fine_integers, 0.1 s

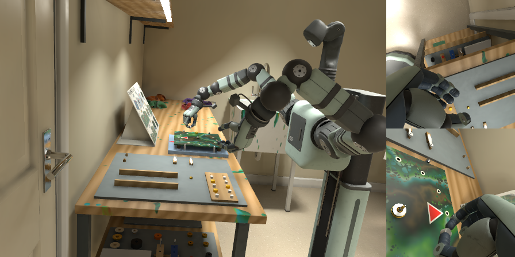R 511 -448 89, 0 0 -100, 73 68 0, 2, tips 15 28 90, 16 47 92, 5 38 54, -9 36 48. L 473 334 268, 56 -79 -24, 14 -19 97, 25, tips 12 -21 105, 18 -58 106, 4 -58 106, -10 -58 102. Base. Camera 622 1201 500, -8 -97 -24, -99 5 9
51078,-44838,8927,12548,28784,43,227,1537,2770,9025,1558,4748,9222,523,3764,5407,-881,3572,4815,47287,33424,26770,17475,5616,4344,2486,1206,-2054,10459,1791,-5803,10553,380,-5796,10565,-1016,-5837,10240,0,0,0

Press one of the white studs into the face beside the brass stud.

51658,-48124,7838,12566,28746,-8,0,1632,3459,8713,1659,4044,8817,524,3810,5276,-907,3651,4704,47298,33389,26773,17475,5620,4339,2494,1218,-2033,10461,1841,-5761,10552,383,-5803,10562,-1013,-5832,10237,-1,-3,-2
